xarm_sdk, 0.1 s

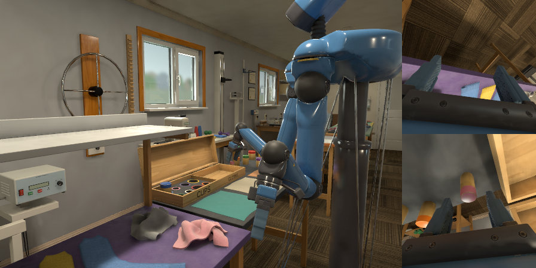R 445 -480 73, 28 -20 -94, 59 81 0, 59. L 252 539 94, 20 37 -91, -4 93 37, 94. Base. Camera 236 1239 441, 23 -97 -12, -97 -23 -1
right.set_servo_cartesian([444.7, -480.5, 72.9, 179.8, 20.1, 143.6])
right.set_gripper_position(536)
left.set_servo_cartesian([251.8, 539.0, 93.9, 157.7, 11.4, 177.6])
left.set_gripper_position(850)
base.move(0.0, 0.0, 0.0)

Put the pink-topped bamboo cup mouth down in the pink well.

right.set_servo_cartesian([444.7, -480.6, 57.1, 179.9, 20.2, 143.7])
left.set_servo_cartesian([251.6, 539.2, 93.8, 157.7, 11.4, 177.6])
base.move(0.0, 0.1, 0.0)
